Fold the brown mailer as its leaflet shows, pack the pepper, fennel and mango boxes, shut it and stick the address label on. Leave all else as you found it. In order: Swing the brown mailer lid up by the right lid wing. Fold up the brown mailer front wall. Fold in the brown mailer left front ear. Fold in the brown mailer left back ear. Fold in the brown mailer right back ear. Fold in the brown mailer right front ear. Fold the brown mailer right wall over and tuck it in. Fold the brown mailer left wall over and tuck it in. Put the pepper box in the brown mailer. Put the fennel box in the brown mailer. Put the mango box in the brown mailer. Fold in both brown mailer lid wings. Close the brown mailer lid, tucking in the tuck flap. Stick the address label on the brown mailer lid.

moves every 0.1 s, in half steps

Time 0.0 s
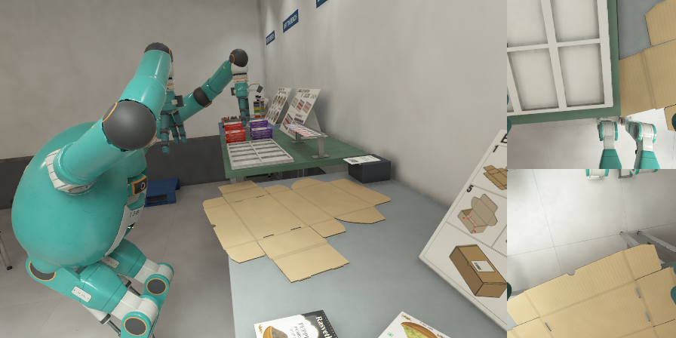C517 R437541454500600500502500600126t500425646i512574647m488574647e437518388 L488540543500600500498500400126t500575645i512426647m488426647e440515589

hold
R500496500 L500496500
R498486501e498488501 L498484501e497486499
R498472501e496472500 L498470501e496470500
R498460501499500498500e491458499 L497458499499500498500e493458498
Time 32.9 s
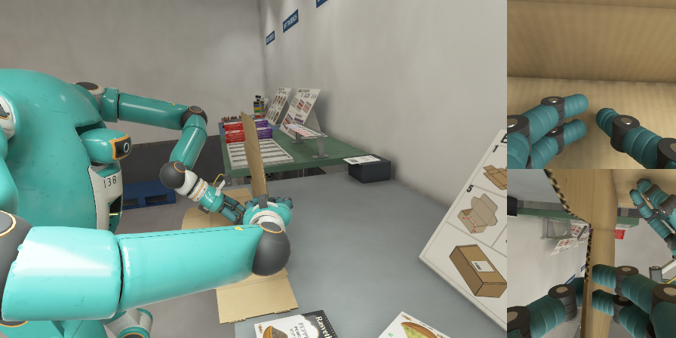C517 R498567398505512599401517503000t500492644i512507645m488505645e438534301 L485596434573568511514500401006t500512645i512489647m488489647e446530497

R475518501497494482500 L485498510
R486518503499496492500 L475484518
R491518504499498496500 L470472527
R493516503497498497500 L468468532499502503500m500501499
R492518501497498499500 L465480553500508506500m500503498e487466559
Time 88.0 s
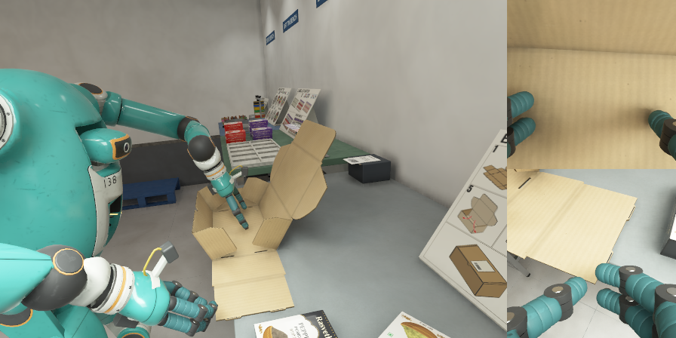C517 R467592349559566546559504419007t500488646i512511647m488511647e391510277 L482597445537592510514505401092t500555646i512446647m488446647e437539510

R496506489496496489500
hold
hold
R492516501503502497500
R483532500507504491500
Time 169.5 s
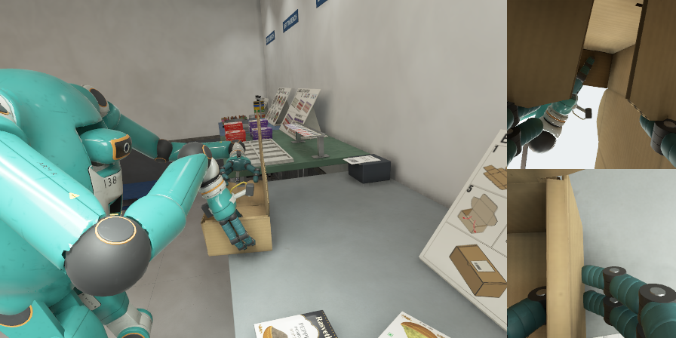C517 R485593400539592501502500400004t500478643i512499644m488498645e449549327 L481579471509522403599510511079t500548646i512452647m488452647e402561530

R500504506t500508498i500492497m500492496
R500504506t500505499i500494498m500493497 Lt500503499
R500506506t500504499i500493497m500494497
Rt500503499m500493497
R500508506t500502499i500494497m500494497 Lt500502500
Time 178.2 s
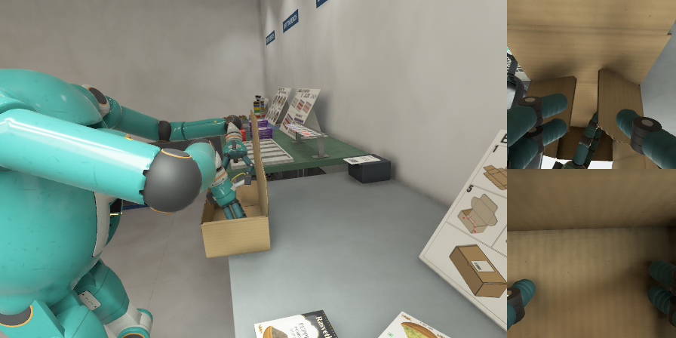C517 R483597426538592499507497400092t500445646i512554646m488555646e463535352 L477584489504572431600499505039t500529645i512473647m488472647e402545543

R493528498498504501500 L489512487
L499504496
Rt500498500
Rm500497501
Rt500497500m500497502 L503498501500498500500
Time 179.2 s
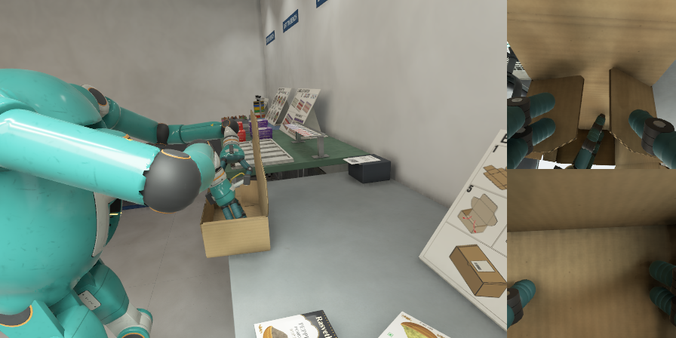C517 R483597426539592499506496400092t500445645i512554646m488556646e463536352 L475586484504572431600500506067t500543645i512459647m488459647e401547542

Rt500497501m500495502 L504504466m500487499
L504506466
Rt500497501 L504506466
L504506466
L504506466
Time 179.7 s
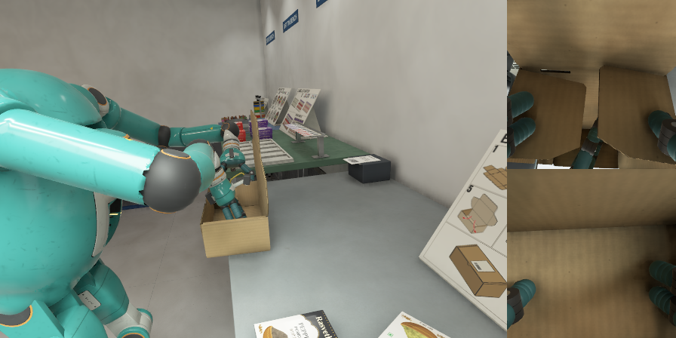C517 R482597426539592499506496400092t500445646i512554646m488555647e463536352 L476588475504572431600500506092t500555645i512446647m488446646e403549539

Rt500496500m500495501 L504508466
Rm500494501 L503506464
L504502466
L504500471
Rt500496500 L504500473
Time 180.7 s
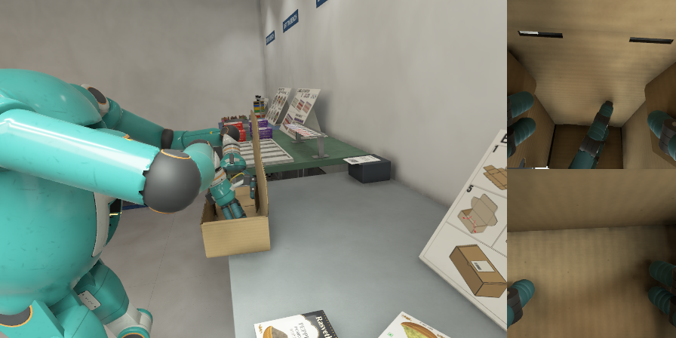C517 R483597426539592499506496400093t500444645i512554646m488554646e463536352 L477589461505572431600500506092t500555645i512446647m488446647e408552535

Lm500498500
L501500502
Rm500494501 L502502506
L503502512t500502500
Rm500494502 L501502519
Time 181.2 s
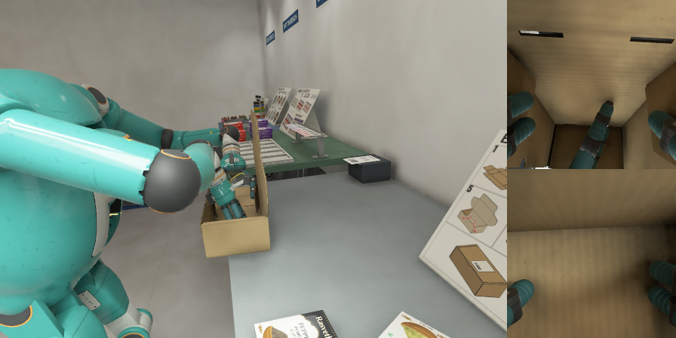C517 R483597426539592499506496400093t500444645i512554646m488554646e463536352 L477589462505572431600500506092t500555646i512446647m488446647e407552535

L501500523
Rt500497501 L502500527
L501500530
R496528500500502504500 L501502530t500501500
Rt500497500 L501500530m500498499
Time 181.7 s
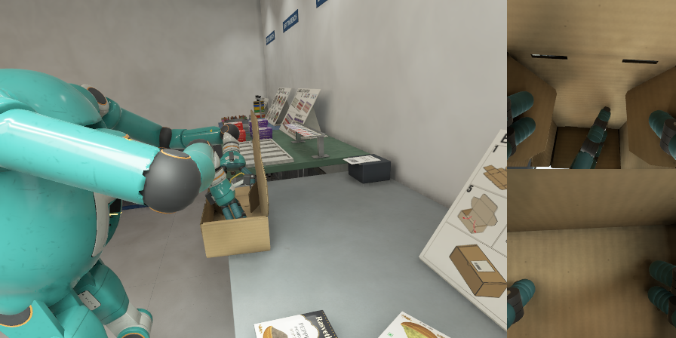C517 R482597426539592499506496400092t500445646i512554646m488555647e463536352 L476589469505572431600500506093t500556646i512446647m488446647e405550538

Rm500494501 L502496532
L501494534
L501494534m500499499
L500494539t500499500
L500492543m500501500
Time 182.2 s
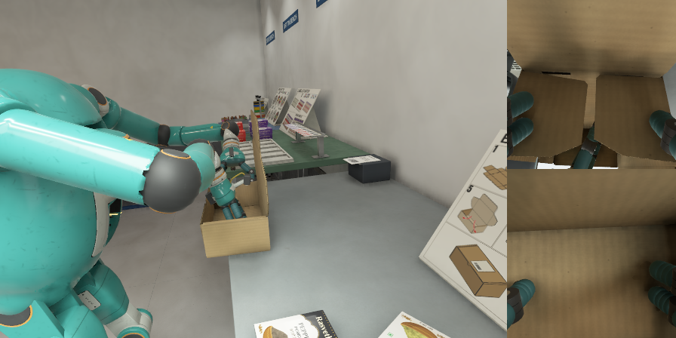C517 R483597426539592499506496400093t500445646i512554646m488554647e463536352 L476587478505572431600500506094t500556646i512446647m488445646e402547541

L499488546m500501501
L499484548
L500486539
Rt500497499 L501492519
hold
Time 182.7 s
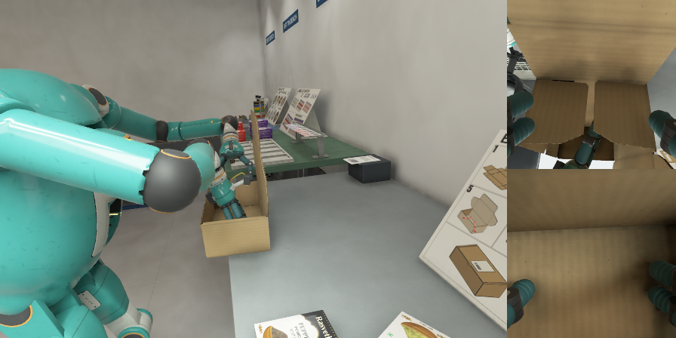C517 R483597426539592499506496400093t500445646i512554646m488555647e463536352 L475583488505572431600500506093t500556646i512446647m488445647e400544544

hold
Rm500493501 L503502501
L503502501
R495520498t500497501 L501500502503504497500t500492500i500508500m500508500
R495504498 L498498507506508489500t500488500i500511500m500512500
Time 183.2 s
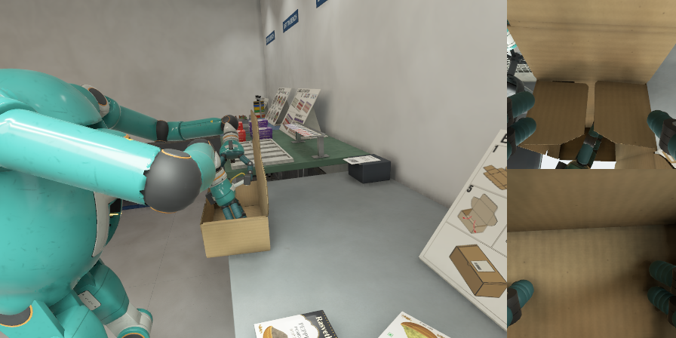C517 R482597426538592498505496400093t500443645i512554646m488553647e463536352 L475583489505573432600497504087t500552646i512449647m488449647e400544544

R488494509499500509500 L492494514512514480500i500511500e484496508
R480486525498494518500 L488492520518520469500t500493500i500512500m500512500
R474484538499490526500t500501500m500501500 L485490523520524464500t500496500i500512500m500512500
R467496543499488530500t500503500m500505499 L484492524521524466500t500496500i500512500m500512500
R464504546499486535500 L485494521523524465500t500494500i500512500m500512500
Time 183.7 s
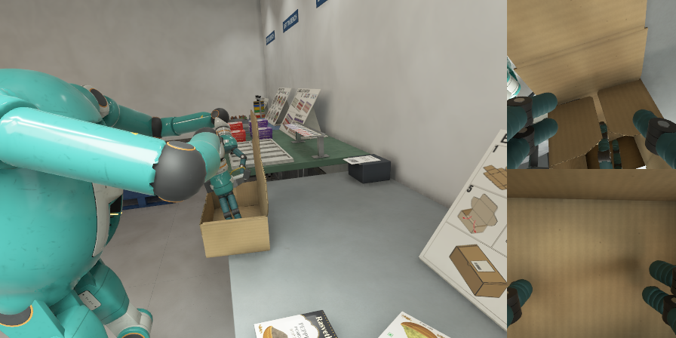C517 R475594434518598499514496401092t500443646i512554646m488551647e464534358 L472580494515581444593470481059t500542646i512466647m488466647e393540549

R464508546497486536500m500504499 L485494521522524463500t500489500i500512500m500512500
R464508546499486535500e493514552 L484492524520524464500t500488500i500513500m500512500
R463508547499486535500 L484492524520526464500t500488500i500513500m500513500
R465508537498488529500 L484494524521526466500t500488500i500513500m500513500
R469506519500490515500 L485494523523524465500t500487500i500506500m500508500
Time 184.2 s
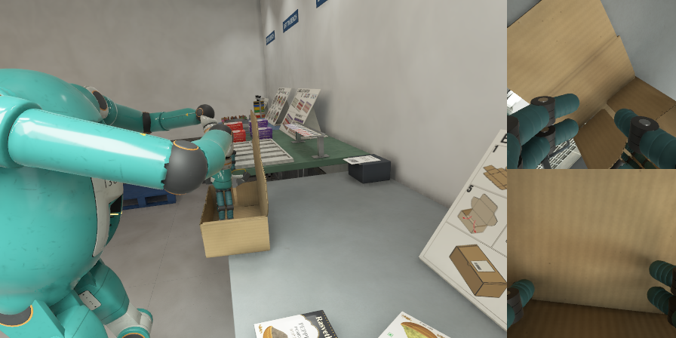C517 R465595445489599497527500404093t500444646i512554646m488554646e462536372 L468578501532584456571448452025t500525646i512484647m488484647e382535554

R474504504500494504500 L483498522523524465500t500487500i500506500m500506500
R478504498501496502500 L479504519521526466500t500496499i500502499m500502499
R487502499 L478510520522528468500t500494498i500509498m500508498
L476516520525530471500t500496500i500502500m500502500
R504502494499500496500 L475518518526530473500t500493498i500504498m500504498
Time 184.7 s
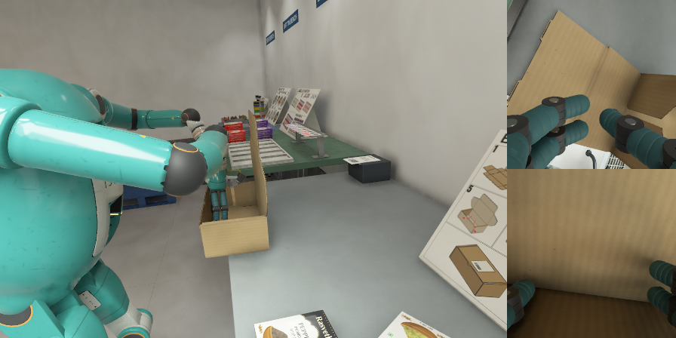C517 R461596445489599497529500404092t500445646i512554646m488554646e462537372 L462579507546581464537446425007t500514645i512490646m488490646e368530556

R513502484500504489500 L473520519526530473500t500487495i500508496m500508496
R524500473502508482500 L472522517526530473500t500499500i500501500m500501500
R533498463502512473500 L473524519526530473500t500496499i500503500m500503500
R537498458503512469500 L473522519525530471500t500507504i500494503m500494503
R541498456504514466500 L473522519525530471500t500504502
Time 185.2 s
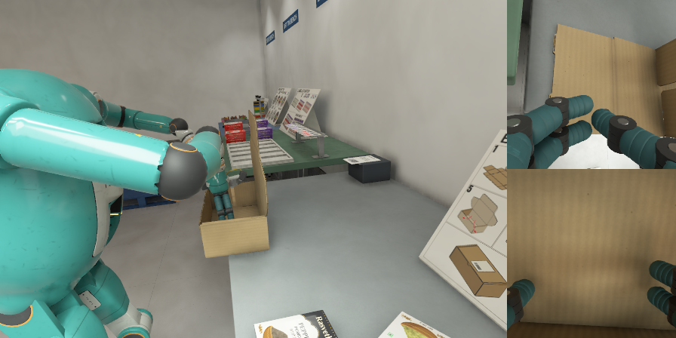C517 R470595436511599499520497402092t500445646i512554646m488554646e464535363 L455584512558576469500462407001t500510644i512492646m488492646e355525557

R541500456504514466500 L473522519528530472500
R541498456502514467500 L473522519528528472500
R536498460502512471500 L473522519526528473500
R527500470502508478500 L473522519526530473500
R516502481501506487500 L477520518523528476500
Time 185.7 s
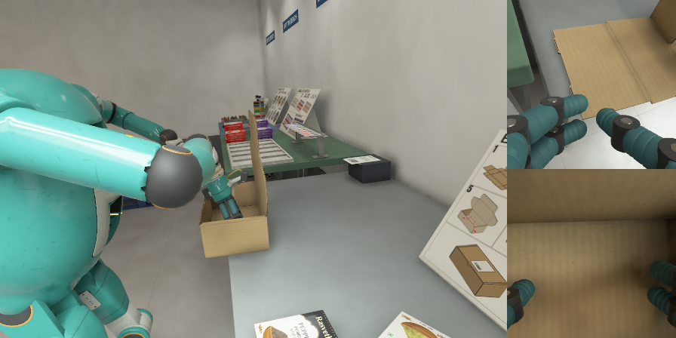C517 R480594427536593500509496400092t500445646i512554646m488554646e464534352 L448590517567567469466491406007t500513645i512489647m488489647e345520556

L482516514518520480500
R502500499499500498500 L489510511512512487500
L495506504
hold
hold
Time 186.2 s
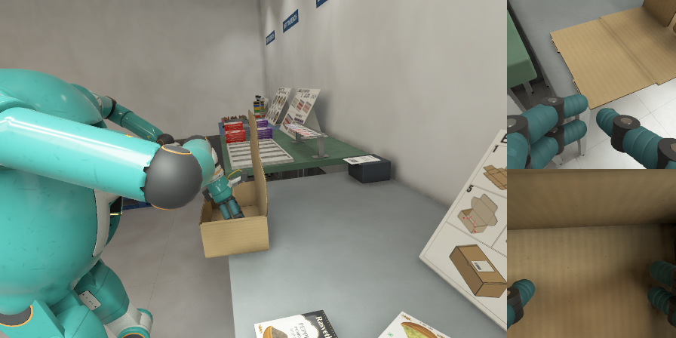C517 R481594426538593499508496400092t500445646i512554646m488554646e464534352 L446591519570564468458500409007t500513645i512489647m488489647e344515556

hold
R500510500 L493514498499498496500
R500520500500502500500 L486532497496496489500
R500526500 L483550496492496484500
R503522501500502500500 L484562493490494480500
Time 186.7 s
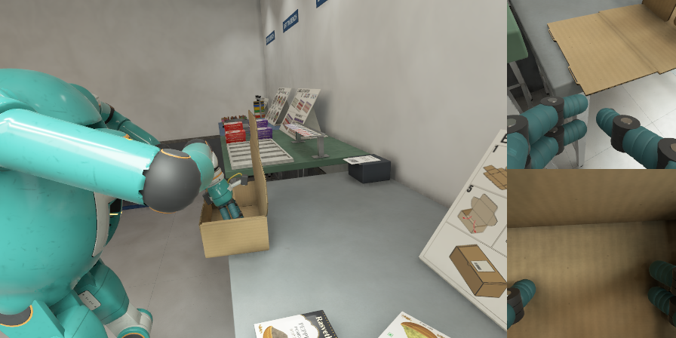C517 R481597426538592500507497400092t500446646i512554646m488554646e463536352 L443599518576556468461500408007t500513645i512489647m488489647e341522554

R502522499 L502566488493492481500
L523560482494490485500
Rt500498500 L542534471496488491500
Rt500497500m500498501 L546508465499488496500
Rm500498502 L539494474500488500500
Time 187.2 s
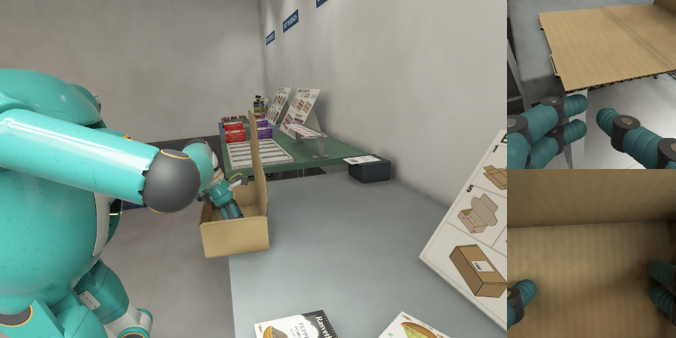C517 R481597427538592500507497400092t500446645i512554646m488556646e463536352 L451609511584547474470500405007t500513645i512489647m488489647e334552540

Rm500497502 L529490482500490500500
Rt500496500 L517478493
L507466502
L506460504500504504500
Rt500496501m500497502 L508460503499508509500
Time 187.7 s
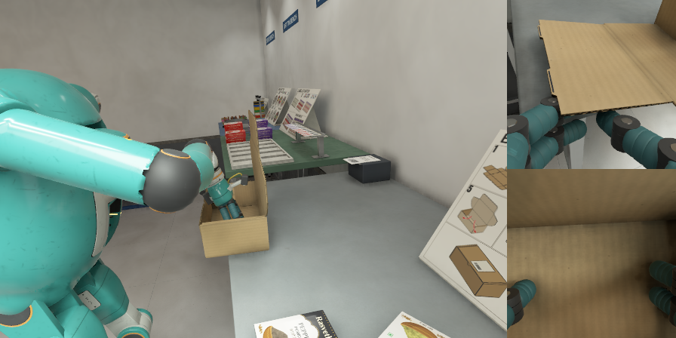C517 R481597427538592499507496400092t500446645i512554646m488555646e463536352 L454602510584549475472499404007t500513645i512489647m488489647e332560533

Rt500496501 L509460501498510512500e526454550
Rt500495501 L510460498496512512500e532446554
Rm500497501 L511462496496512512500
Rt500495500m500497501 L513460495496512512500t500499500
L512460493494512513500
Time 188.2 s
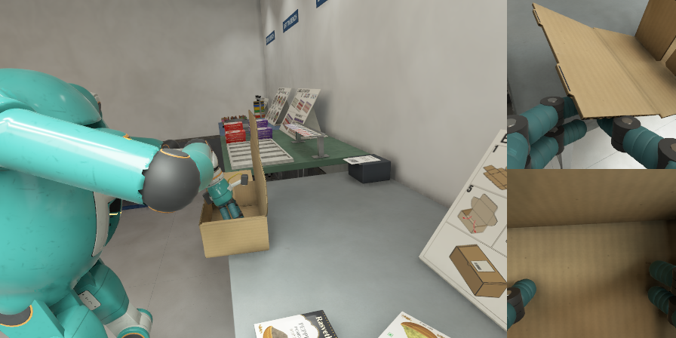C517 R481597426538592499507496400092t500446646i512554646m488554647e463535352 L456591509574557465462492408007t500513645i512489647m488489647e340547545

L511458489494512513500
Rt500495499 L511458485495510515500
L512456482495508519500
Rt500494499 L513456480495508521500
L514454475494508522500
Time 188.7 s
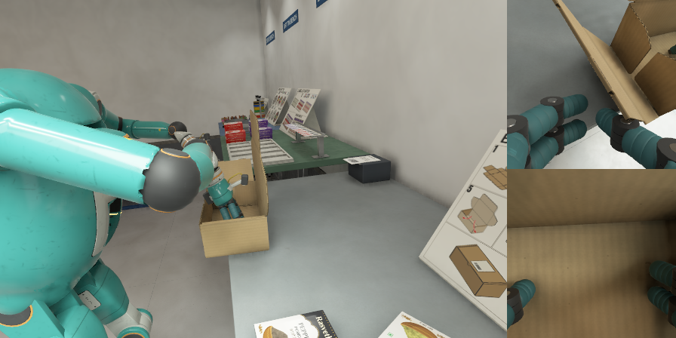C517 R481597426538592499506496400092t500445645i512554646m488554647e463535352 L458579504561566456457481412006t500512645i512489647m488489647e351536553

L512456470492508524500
L512460470492508524500
Rm500498500 L510474481
L504492494
hold
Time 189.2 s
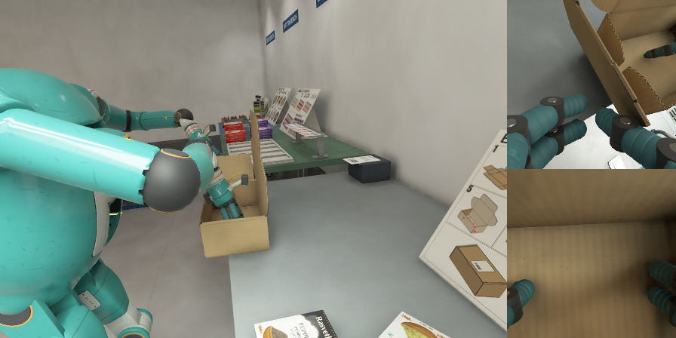C517 R481597426538592499506496400092t500445645i512554646m488554646e463535352 L459572498550571451456472415006t500512645i512489647m488489647e362531556

Lt500501501
Rm500498501
hold
L505502502
hold
Rt500494500
Rm500498502
Lt500500499
hold
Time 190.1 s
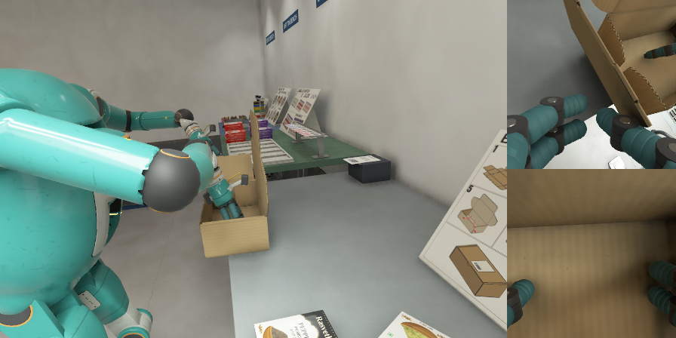C517 R481597426538592499506496400093t500444645i512554646m488554646e463536352 L460572498551571451456472415007t500513646i512489647m488489647e362531556

Rt500495500 L507492491498500507500t500509499i500492500m500492500
L512478476493502516500t500520499i500484500m500484500
L517468461492502523500t500525499i500480500m500480500
L517468450489502526500t500524498i500485500m500485500
Rt500495500 L519472443491500525500t500517499
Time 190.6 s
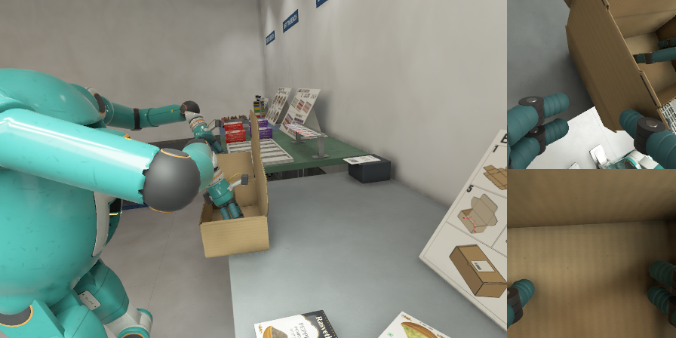C517 R481597426538592499506496400093t500444646i512554646m488554647e463535352 L462566490539574446460460417046t500534644i512471647m488472647e374530556

L519480439492496524500
L523486437495494521500t500505500
L525496438500492515500t500500501
L523506450501488513500t500497501
L516512470500484511500t500495501
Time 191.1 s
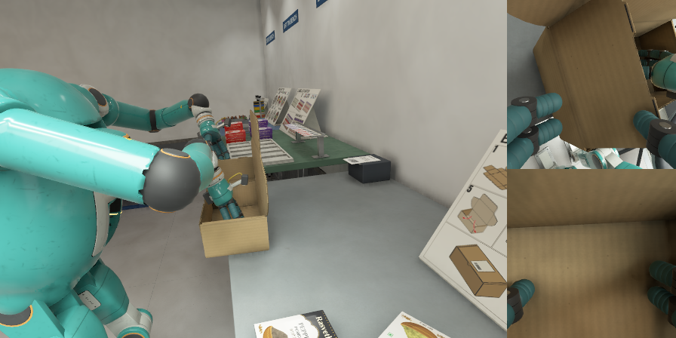C517 R481597426538592499506496400093t500444646i512554646m488554647e463535352 L468564474530578445474451417056t500542644i512468647m488468647e393534551

L514514486501480508500t500495501
Rm500499500 L513514490500480506500t500495501
Rt500495499 L513518490500486506500t500495501
L514524492500492506500t500496501
L516528496502496506500t500497501
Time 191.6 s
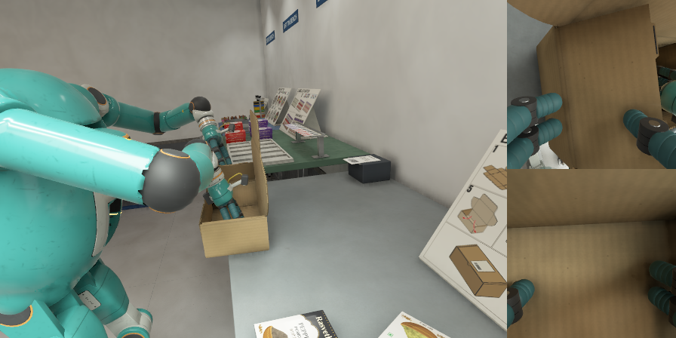C517 R481597426538592499506497400093t500444645i512554646m488554646e463536352 L471568471532580450489450414048t500534645i512468647m488468647e397536549

L516526498505498507500t500498501
Rt500496500 L515524500505500507500
L513520499502500506500t500499500
Rm500499501 L511514500501500504500
hold
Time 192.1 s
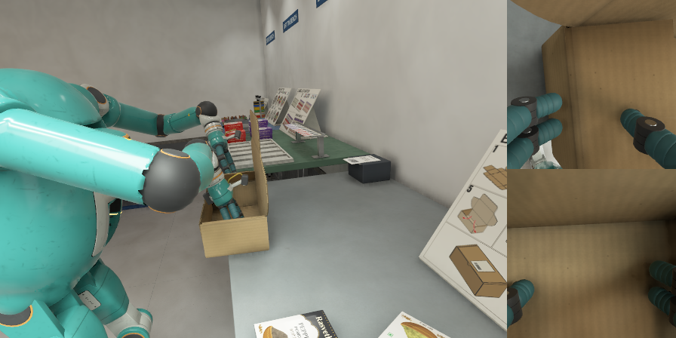C517 R481597426538592499506496400093t500444645i512554646m488554646e463536352 L474573471528583452492452413047t500532646i512468647m488468647e401538546

Rm500498502
Rt500496500
hold
L504506499503498501500t500500499
L502510495510496503500
